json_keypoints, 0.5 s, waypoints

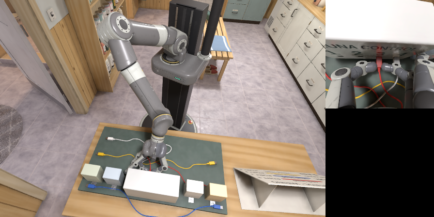R 628 191 58, 59 11 -80, 32 -94 10, 9, tips 0 -19 157, 30 105 172, 0 14 159, -30 95 177. Base. Camera 850 355 886, -56 -28 -78, -49 87 4
{"arm": {"points": [557.2, 177.6, 153.3, 623.6, 205.0, 56.1, 632.8, 177.4, 59.0], "thumb": [0.0, -18.6, 157.3], "index": [30.3, 105.5, 171.9], "middle": [0.0, 13.9, 158.9], "ring": [-30.3, 94.7, 176.6]}, "base": [0.0, 0.0, 0.000]}

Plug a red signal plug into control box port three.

{"arm": {"points": [555.3, 177.1, 153.4, 623.0, 200.1, 56.6, 629.4, 181.2, 58.6], "thumb": [0.0, -11.6, 154.6], "index": [30.3, 106.4, 171.0], "middle": [0.0, 3.8, 154.2], "ring": [-30.3, 91.7, 177.6]}, "base": [0.3, 0.0, -0.001]}
